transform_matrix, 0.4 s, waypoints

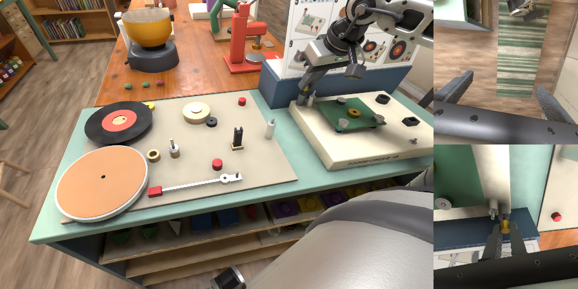R 380 -495 106, 33 -8 -94, 23 97 0, 15. L 290 350 211, 0 0 -100, -87 50 0, 110. Base. Head -32 48. Camera 107 -42 387, 57 -35 -74, -53 -85 0
right matrix: -0.914 0.232 0.332 0.380 0.219 0.973 -0.077 -0.495 -0.341 0.002 -0.940 0.106; gripper: 0.015
left matrix: -0.501 -0.866 0.002 0.290 -0.866 0.501 0.001 0.350 -0.002 -0.001 -1.000 0.211; gripper: 0.110
base: 0.000 0.000 0.000
head: -0.558 0.836

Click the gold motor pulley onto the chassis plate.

right matrix: -0.914 0.232 0.332 0.380 0.219 0.973 -0.077 -0.495 -0.341 0.003 -0.940 0.098; gripper: 0.000
left matrix: -0.501 -0.866 0.002 0.291 -0.866 0.501 0.001 0.350 -0.002 -0.001 -1.000 0.210
head: -0.555 0.836
